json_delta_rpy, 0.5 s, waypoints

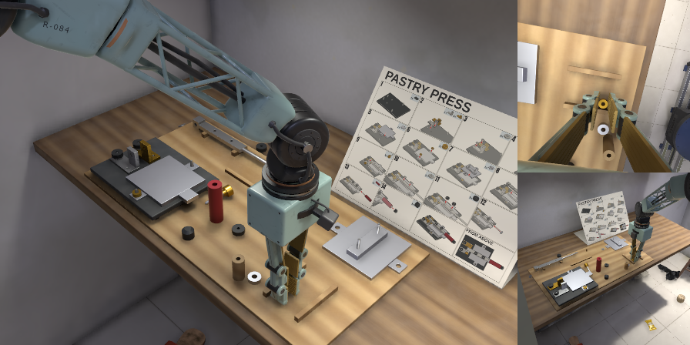R 932 -379 37, 0 0 -100, -100 -3 0, 19. Base. Camera 382 -864 844, 56 57 -60, 71 -70 0

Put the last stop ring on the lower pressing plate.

{"arm": {"position": {"x": 47.5, "y": 153.3, "z": 107.5}, "rotation": {"roll": -0.5, "pitch": 0.2, "yaw": 27.3}, "grip": 0.06}}
